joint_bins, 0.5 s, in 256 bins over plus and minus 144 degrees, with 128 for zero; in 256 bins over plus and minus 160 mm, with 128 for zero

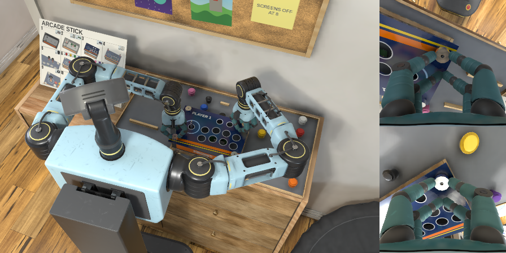R joints 84 67 -88 105 86 -87 163, 465 -314 88, 0 0 -100, -56 -83 0, 18, tips 19 -18 130, 19 16 131, -19 6 127, -19 -6 127. L joints 93 7 -98 98 -88 82 -163, 372 -67 88, 0 0 -100, -28 96 0, 18, tips 19 17 130, 19 -17 131, -19 -6 127, -19 6 127. Torso joints 802. Base. Camera -392 -354 1227, 57 17 -81, 26 -96 -1

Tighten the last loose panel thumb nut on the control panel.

128 128 128 128 128 128 128 58 128 116 131 128 146 134 128 136 131 128 120 131 128 128 128 128 128 128 128 60 128 139 131 128 109 135 128 119 131 128 137 131 128 128 128 128
